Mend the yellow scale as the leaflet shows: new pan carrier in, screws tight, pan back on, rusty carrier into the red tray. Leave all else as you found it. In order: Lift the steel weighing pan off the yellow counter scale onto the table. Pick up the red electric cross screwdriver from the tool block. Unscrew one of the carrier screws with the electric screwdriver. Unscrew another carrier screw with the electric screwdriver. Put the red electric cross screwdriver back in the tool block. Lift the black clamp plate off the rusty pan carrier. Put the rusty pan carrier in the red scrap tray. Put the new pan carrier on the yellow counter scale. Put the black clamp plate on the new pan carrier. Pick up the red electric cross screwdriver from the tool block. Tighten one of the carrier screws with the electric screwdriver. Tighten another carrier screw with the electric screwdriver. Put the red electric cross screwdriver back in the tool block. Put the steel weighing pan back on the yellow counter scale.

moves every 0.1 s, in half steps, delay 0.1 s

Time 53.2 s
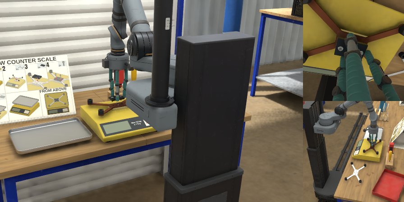C522 R463659660500600501502499600047e473535630

R425508460
R427518461
R436524465
R461532479
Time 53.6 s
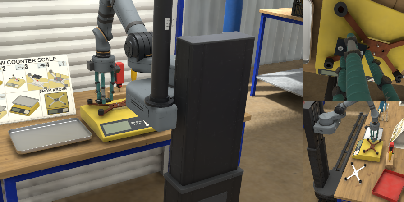C522 R447661651501600501502499600047e462537624

R486534492
R498522499
hold
hold
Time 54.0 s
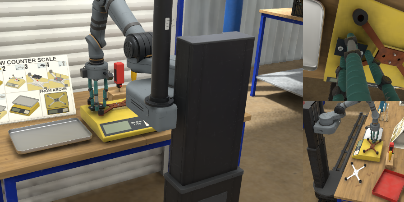C522 R442667648500600501502499600047e457542624

hold
hold
R502502501
R500506500
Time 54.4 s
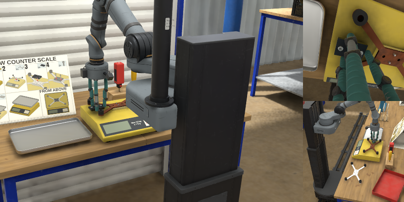C522 R442667648500600501502499600047e457542624

R500508500
R500508500
R500508500
R500508500502500501500
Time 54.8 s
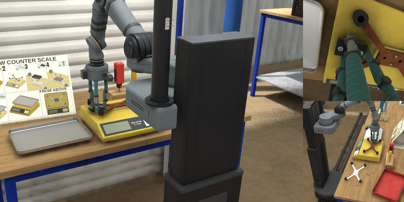C522 R442669648500600501502499600047e457543625

R500508500
R502506501
R500506500
R500506500
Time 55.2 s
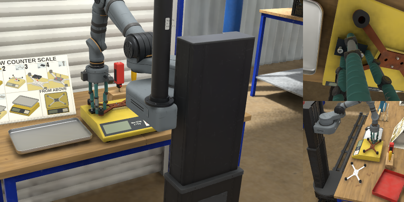C522 R442671648500600501502499600047e456544625

R500498500
hold
hold
hold
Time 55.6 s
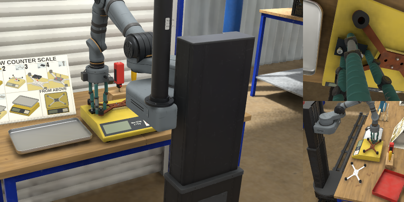C522 R442671649500600501502499600047e456544625

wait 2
R500500500500500500514
hold
R500500500
hold
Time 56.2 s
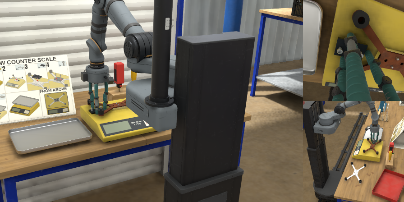C522 R442671649500600501502499600052e456545625

hold
hold
R500492500
R500482500
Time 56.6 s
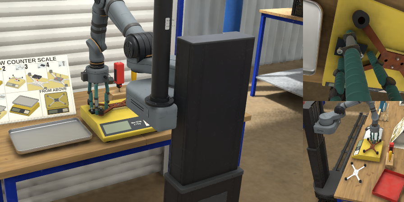C522 R442671649500600501502499600062e456545625

R500472500
R501462496500500500480
R507454481
R513450462
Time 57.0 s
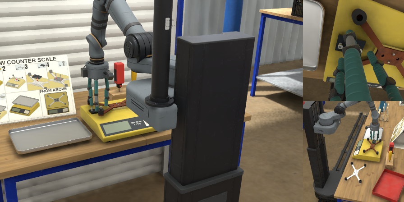C522 R442665648500600502502498600061e458540623

R518464443498502499500
R520482433
R517492444499500497500
R510496463
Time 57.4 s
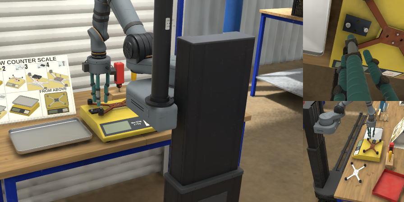C522 R446657637500600501503499600042e461531614

R505500481
hold
hold
hold
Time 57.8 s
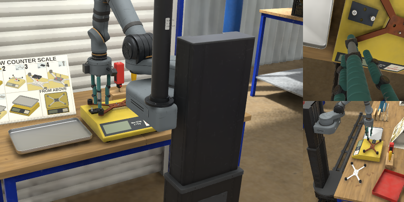C522 R447657632500600501503499600042e461529611

R500522500498500499500
R500544500
R500548500
R500538500499500502500
